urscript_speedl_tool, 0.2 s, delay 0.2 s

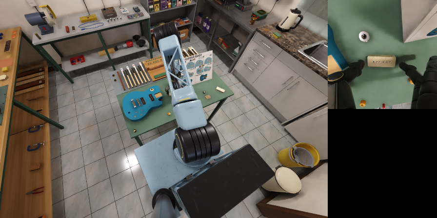R 100 1070 800, 2 100 0, 99 -2 12, 94, tips 0 -60 176, 30 123 159, 0 58 178, -30 125 157. Camera 1112, 0 87 49, 100 0 0

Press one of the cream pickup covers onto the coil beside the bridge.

speedl(in_tool([0.001, 0.000, 0.025, 0.00, 0.00, 0.00]), a=5)
rq_move(96)
set_thumb([0.000, 0.000, 0.000])
set_index([0.000, 0.000, 0.000])
set_middle([0.000, 0.000, 0.000])
set_ring([0.000, 0.000, 0.000])
